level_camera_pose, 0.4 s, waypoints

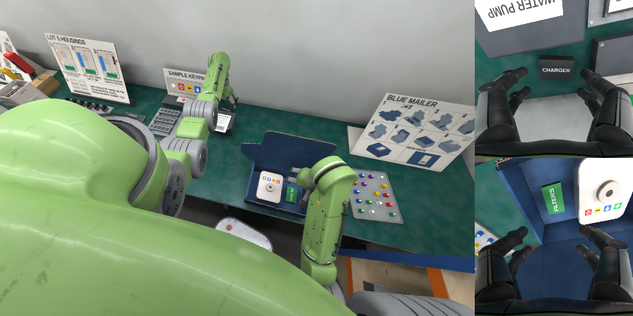R 252 579 200, 14 95 27, -89 0 46, 78, tips 19 -47 146, 18 47 147, -18 47 147, -18 -47 147. L -61 651 692, 6 99 11, -90 0 44, 82, tips 18 49 146, 18 -49 147, -18 -48 147, -18 49 146. Base. Camera 720, 0 88 47, 100 0 0
R563645300514595527411500546078t500500500i500500500m500500500r500500500 L485663423506599511410500544082t500500500i500500500m500500500r500500500 B500500500

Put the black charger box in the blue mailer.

R563645300514595527411500546079t500501500 L485676423506599512410500543082t500501500
